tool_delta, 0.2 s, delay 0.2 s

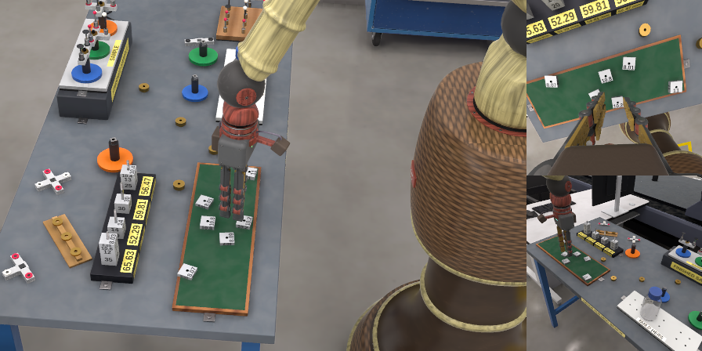R -3 1159 1229, -1 100 0, 29 1 96, 37. Camera 1231, 3 66 75, 100 -4 0

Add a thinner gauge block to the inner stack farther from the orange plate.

R484508517500499489500
